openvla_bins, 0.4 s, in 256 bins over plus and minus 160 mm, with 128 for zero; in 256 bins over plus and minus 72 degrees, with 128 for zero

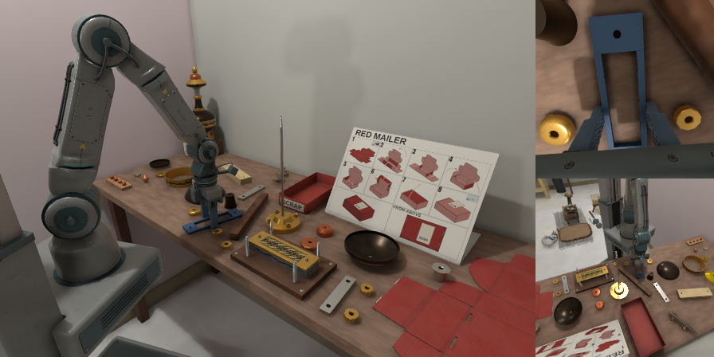R -176 125 1012, 2 92 40, 56 32 -77, 49. Base. Camera 528, -3 -92 -40

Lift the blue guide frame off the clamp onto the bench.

128 130 129 128 128 128 143 128 128 128
